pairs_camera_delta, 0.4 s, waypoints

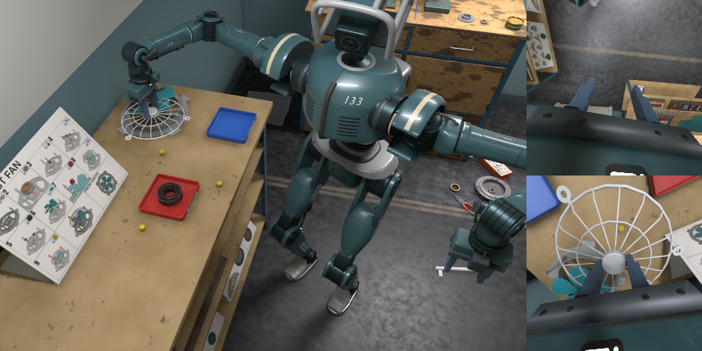R -368 -214 1386, 2 66 75, -44 68 -59, 39. L 454 218 955, 2 66 75, 92 29 -27, 60. Base. Camera 1065, -2 -66 -75

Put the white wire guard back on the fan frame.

R: position x=-47 y=-116 z=+101 rotation rx=+0.4 ry=-0.2 rz=+0.1 grip=-38 | L: position x=+0 y=+0 z=+0 | base forward=+0 left=+0 turn_left=+0.0
